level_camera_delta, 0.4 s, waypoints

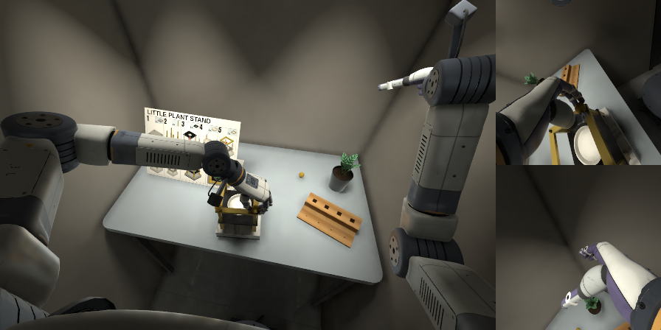R 386 247 486, -19 57 80, 97 0 24, 96, tips 15 -12 123, 21 106 124, 4 106 125, -13 107 122, -28 104 102. L 22 560 319, -1 100 1, -99 -1 13, 17, tips 16 -31 124, 24 -62 125, 6 -63 125, -9 -41 57, -21 -41 52. Base. Camera 1568, 0 75 66, 100 0 0

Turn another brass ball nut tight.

R500500501500500500500t500500500i500500500r500500500 L500500501499581500486t499493499i500505499m501502499r499498499l500500500 B500500500
